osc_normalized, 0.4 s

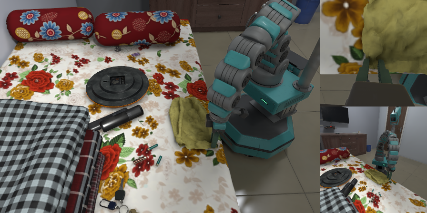R 587 240 20, 0 0 -100, -54 -84 0, 16. Camera 1035 641 771, -34 -62 -70, -87 49 -1

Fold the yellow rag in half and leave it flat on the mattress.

[0.002, 0.001, 0.068, 0.000, 0.000, 0.000, 0.50]
